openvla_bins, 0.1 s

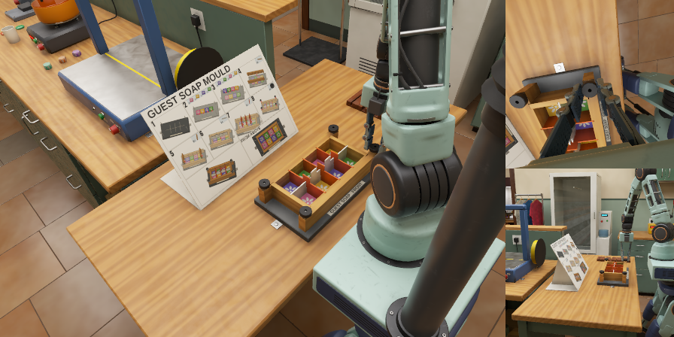R 328 -64 983, 8 71 69, 74 42 -52, 27. Base. Camera 774, -10 -70 -70

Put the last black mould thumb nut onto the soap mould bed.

128 128 128 132 160 159 44 128 128 128
